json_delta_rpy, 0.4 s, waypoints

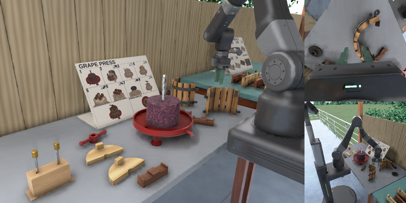R 433 -277 163, 0 0 -100, -81 59 0, 40. Base. Camera -105 741 440, 67 -67 -34, -70 -71 2

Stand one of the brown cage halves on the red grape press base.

{"arm": {"position": {"x": -0.6, "y": 1.0, "z": -42.6}, "rotation": {"roll": -0.4, "pitch": -0.3, "yaw": 0.3}}, "base": {"forward": 0.0, "left": 0.1, "turn_left": 0.0}}
